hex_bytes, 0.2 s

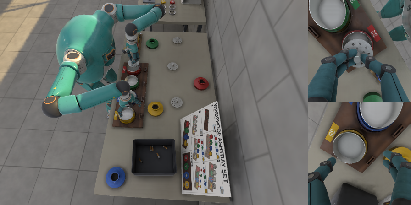R -155 889 435, 1 100 1, 80 -1 60, 106, tips 0 -63 145, 12 60 147, -12 61 147. L -162 879 814, -8 99 -8, -73 -1 68, 6, tips 0 10 145, 12 -13 146, -12 -14 146. Base. Camera 992, -1 88 47, 100 1 0

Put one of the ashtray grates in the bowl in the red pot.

76B9C17A780080080027E8008008008008008008008008008727F1817800800800FFF8007F17F680080080080080D800800800800
